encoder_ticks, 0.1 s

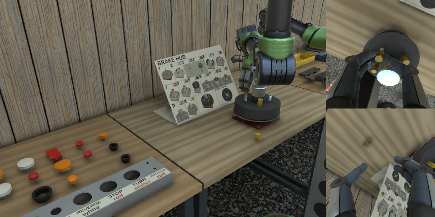R joints 0 -8 117 -24 -76 -143, 457 -260 202, 0 0 -100, -80 60 0, 59, tips 0 -39 145, 12 38 146, -12 37 146. L joints -39 -11 111 18 -75 144, 334 -6 146, -4 15 -99, 27 -95 -16, 5, tips 0 11 143, 12 -10 146, -12 -11 146. Torso joints 837. Base. Camera -415 961 618, 74 -52 -43, -59 -81 -5
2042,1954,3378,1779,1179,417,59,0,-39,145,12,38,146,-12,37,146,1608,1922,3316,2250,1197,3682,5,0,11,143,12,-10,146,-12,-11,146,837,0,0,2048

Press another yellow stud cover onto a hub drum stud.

2043,1954,3378,1779,1179,417,60,0,-39,145,12,38,147,-12,38,146,1604,1922,3316,2245,1199,3685,0,0,-16,127,12,16,131,-12,16,131,837,0,0,2048
